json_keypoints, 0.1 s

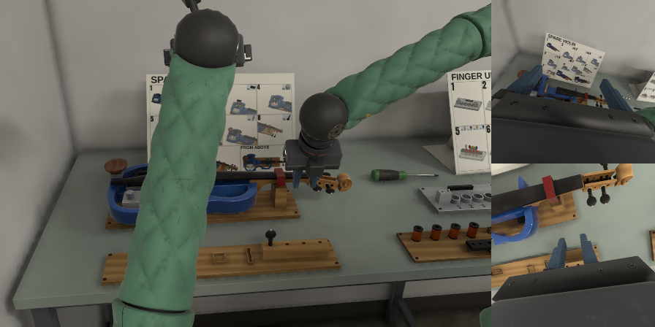R 763 88 995, 38 -15 -91, -39 -92 -1, 27. L 805 291 1283, 85 -39 -36, -40 -92 6, 110. Base. Camera 76 621 1503, 77 -43 -47, -48 -88 1
{"right": {"points": [716.6, 106.1, 1104.7, 772.0, 109.3, 995.7, 753.4, 65.9, 995.2]}, "left": {"points": [703.5, 338.4, 1325.5, 779.4, 231.8, 1286.6, 831.1, 350.8, 1278.6]}, "base": [0.0, 0.0, 0.000]}

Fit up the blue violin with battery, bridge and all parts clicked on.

{"right": {"points": [668.7, 156.7, 1095.6, 740.6, 152.9, 996.8, 722.3, 109.4, 996.5]}, "left": {"points": [703.7, 338.6, 1325.6, 779.5, 232.0, 1286.6, 831.3, 351.0, 1278.7]}, "base": [-0.1, -0.2, 0.000]}
